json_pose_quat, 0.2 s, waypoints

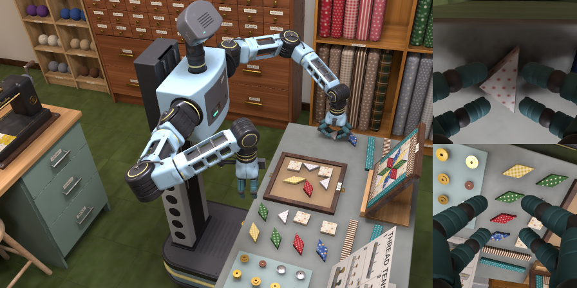R 350 -336 263, 0 0 -100, -27 96 0, 30, tips 19 -23 131, 19 23 131, -19 23 131, -19 -23 131. L 503 293 2, -1 0 -100, 100 0 -1, 26, tips 19 21 109, 19 -21 109, -19 -21 109, -19 21 109. Base. Camera 704 -1212 1250, -35 68 -64, 92 38 -10
{"right": {"position": [0.350, -0.336, 0.263], "rotation": [0.000, -0.134, 0.991, 0.001], "gripper": 0.030, "thumb": [0.019, -0.023, 0.131], "index": [0.019, 0.023, 0.131], "middle": [-0.019, 0.023, 0.131], "ring": [-0.019, -0.023, 0.131]}, "left": {"position": [0.503, 0.293, 0.002], "rotation": [0.002, -0.708, -0.706, 0.002], "gripper": 0.026, "thumb": [0.019, 0.021, 0.109], "index": [0.019, -0.021, 0.109], "middle": [-0.019, -0.021, 0.109], "ring": [-0.019, 0.021, 0.109]}, "base": [0.000, 0.000, 0.000]}

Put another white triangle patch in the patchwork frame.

{"right": {"thumb": [0.019, -0.024, 0.132]}, "left": {"gripper": 0.017, "thumb": [0.019, 0.016, 0.109], "index": [0.019, -0.016, 0.109], "middle": [-0.019, -0.016, 0.109], "ring": [-0.019, 0.016, 0.109]}}
